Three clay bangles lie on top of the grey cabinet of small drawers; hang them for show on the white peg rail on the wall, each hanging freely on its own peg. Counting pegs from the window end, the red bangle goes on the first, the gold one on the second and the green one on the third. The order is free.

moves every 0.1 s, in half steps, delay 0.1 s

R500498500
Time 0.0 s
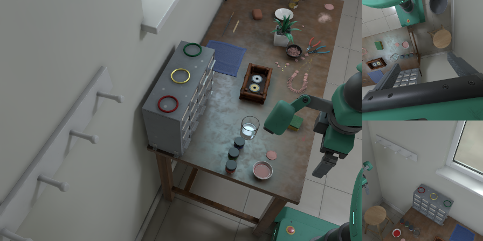C557 R574669334500600500461500408110e634610330

R496504507500502500500
R485514520500504498500
R468528535500508498500
R455540549500510500500
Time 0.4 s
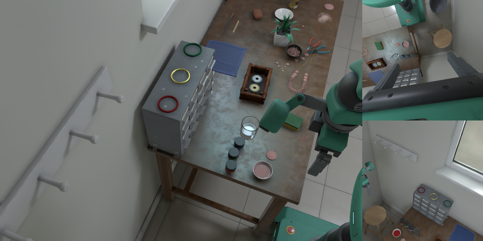C557 R572671337501600500459500409110e632610331

R445548559501510506500
R437554568503508512500
R435556568504506516500
R433558571505506519500
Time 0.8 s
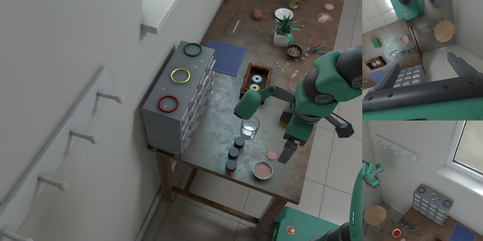C557 R560682349497600500453499412110e623614338

R433554571508504523500
R433554571508504523500
R433556571510502522500
R432556573510502522481
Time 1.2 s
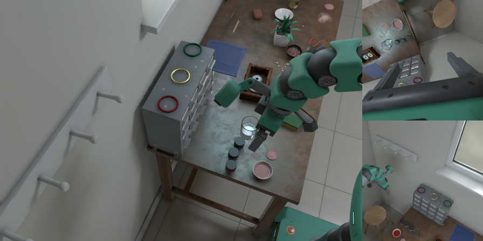C557 R546694364483599504451496413110e617620345

R431556571512500522500
R434556573512500522500
R433556571514500523500
R434554573514498523500
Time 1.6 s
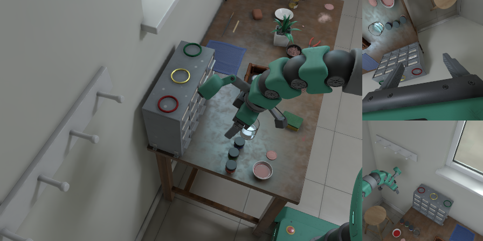C557 R532706379470595512451495413091e609627352

R431552571514498523500
R432554573514498523500
R433552571514498523500
R433552571514498523500
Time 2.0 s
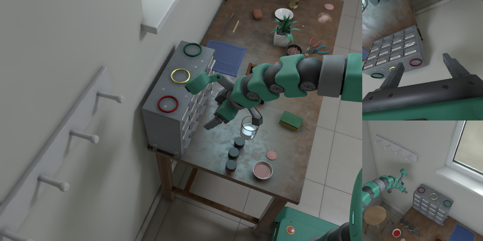C557 R518718394456588519453496412091e601635360

R432554573516496523500
R432552573517496525500
R435550570517498525500
R433554571516498523500
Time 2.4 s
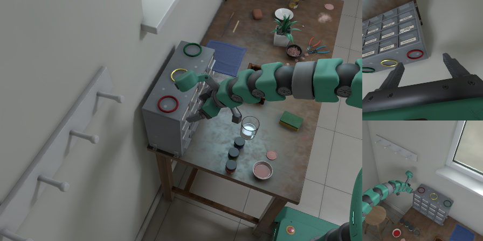C557 R504729409443578527455497411091e592647369

R440546565513500519500
R448544556510500514500
R461530543506502509500
R474522529503502505500
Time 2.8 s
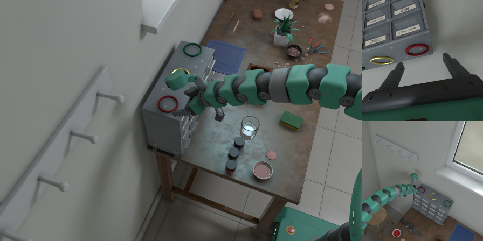C557 R492740422435569532455499411091e582660378

R486506516
R496500507503500503500
hold
hold
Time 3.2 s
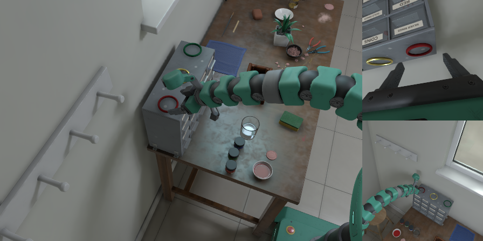C557 R489742425434567534455500411091e579665381

hold
hold
hold
R501494498
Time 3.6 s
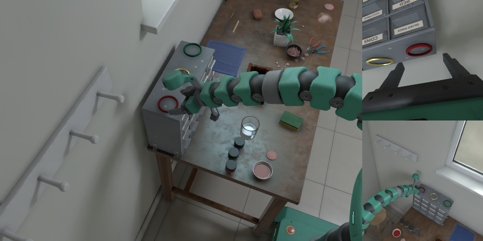C557 R489742425434567534455500411091e579665380

hold
hold
hold
R492508510500500500497
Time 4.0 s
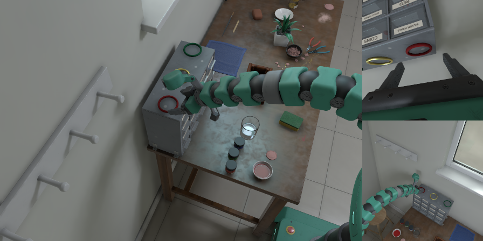C557 R489742425434567534455500411091e579665380

R484520519500500500497
R477532524
R476530520
R479520516
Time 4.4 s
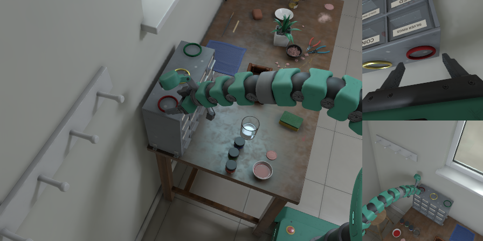C557 R485747429434567533455500411088e576670383

R484514510
R493508506
hold
hold
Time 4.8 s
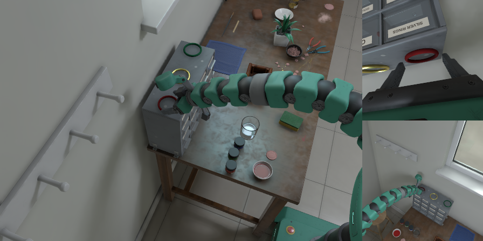C557 R482750431434567534455500411088e573675385

hold
R496506501500500500497
R491512504
R489512505
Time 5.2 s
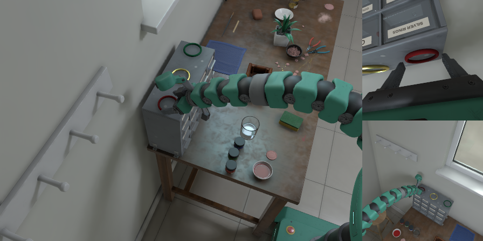C557 R482751431434567534455500411085e572675385

R492502502
R496498501
hold
hold
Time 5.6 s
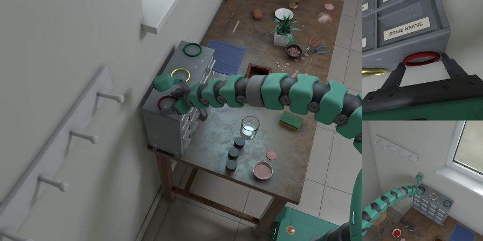C557 R480753432434567534455500411085e571678386

R501498498500500500497
hold
hold
R502498500500500500497
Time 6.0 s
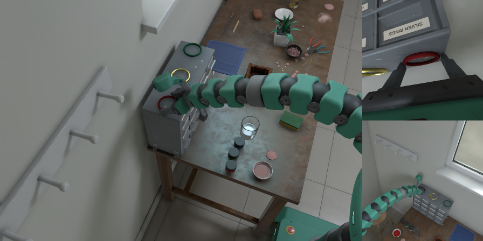C557 R480753432434567534455500411082e571678386

hold
R502498500500500500497
hold
R502498500500500500497
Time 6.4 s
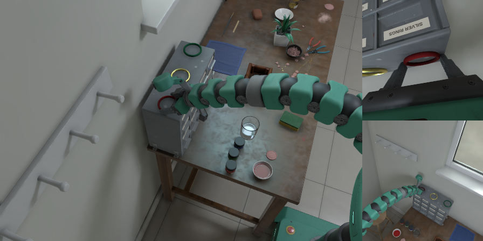C557 R480753432434567534455500411078e571678386

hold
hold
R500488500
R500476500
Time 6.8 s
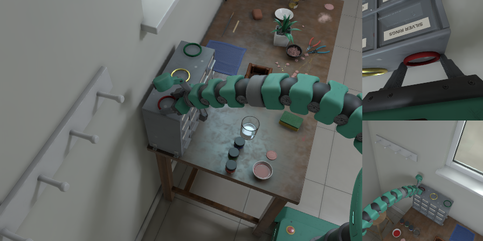C557 R480753432434567534455500411078e571678386

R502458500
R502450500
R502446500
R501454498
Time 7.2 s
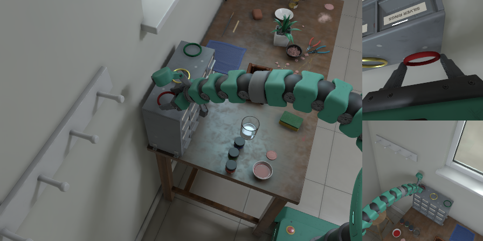C557 R480745432434567534455500411078e572674385

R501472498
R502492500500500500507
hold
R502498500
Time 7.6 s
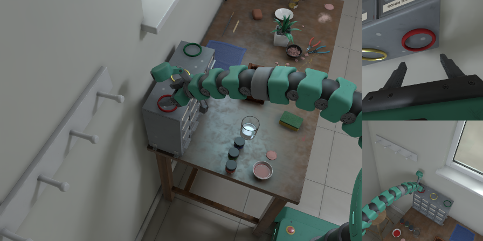C557 R480740432434567534455500411079e573671385

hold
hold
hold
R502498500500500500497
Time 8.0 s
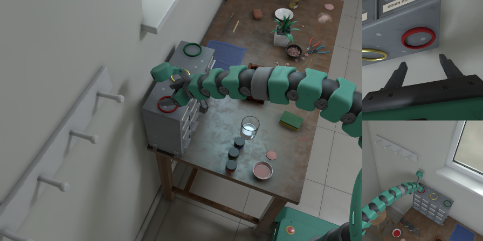C557 R480740432434567534455500411076e573671385

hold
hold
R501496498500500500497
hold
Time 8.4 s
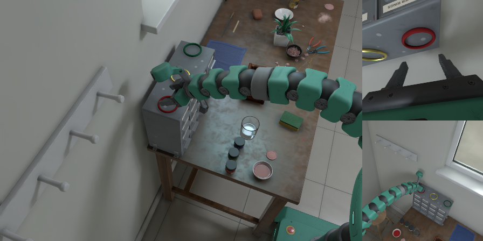C557 R480740432434567534455500411070e573671385

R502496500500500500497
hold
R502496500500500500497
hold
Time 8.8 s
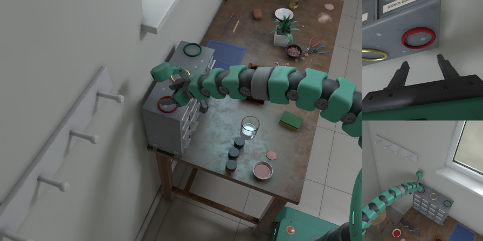C557 R480740432434567534455500411064e573671385

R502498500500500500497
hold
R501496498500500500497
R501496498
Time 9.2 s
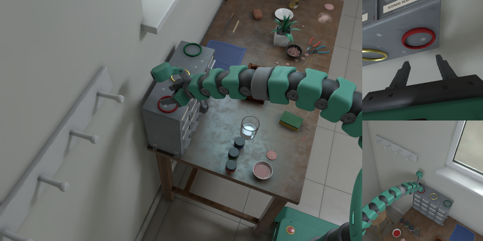C557 R480740432434567534455500411058e573671385

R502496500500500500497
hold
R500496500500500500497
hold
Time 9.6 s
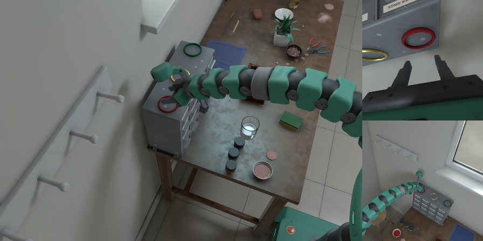C557 R480740432434567534455500411052e573671385

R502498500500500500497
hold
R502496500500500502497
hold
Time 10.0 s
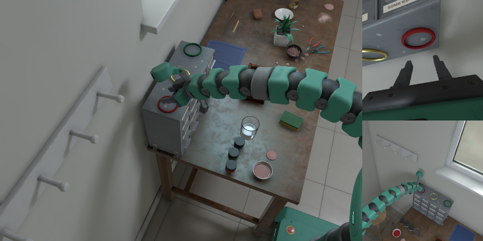C557 R480740432434567534455500411046e573671385

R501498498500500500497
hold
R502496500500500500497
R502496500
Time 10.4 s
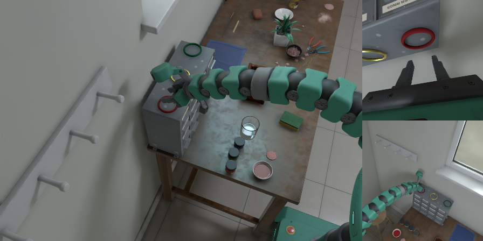C557 R480740432434567534455500411040e573671385

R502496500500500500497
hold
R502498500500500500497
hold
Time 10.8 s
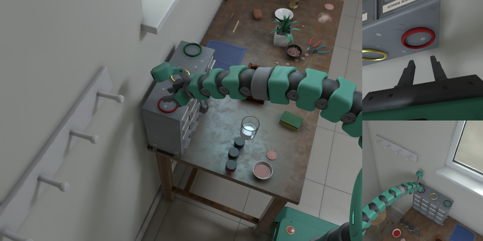C557 R480740432434567534455500411034e573671385

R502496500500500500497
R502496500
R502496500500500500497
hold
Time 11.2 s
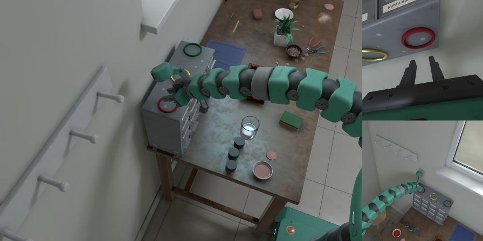C557 R480740432434567534455500411028e573671385

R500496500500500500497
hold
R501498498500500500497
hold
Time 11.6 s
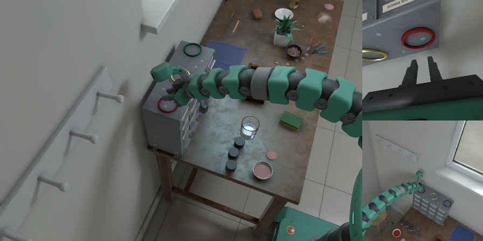C557 R480740432434567534455500411022e573671385

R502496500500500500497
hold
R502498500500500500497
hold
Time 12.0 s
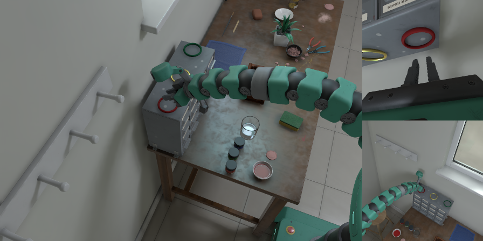C557 R480740432434567534455500411016e573671385

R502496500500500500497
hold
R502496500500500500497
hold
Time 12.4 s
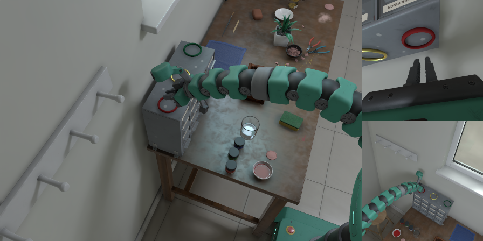C557 R480740432434567534455500411009e573671385

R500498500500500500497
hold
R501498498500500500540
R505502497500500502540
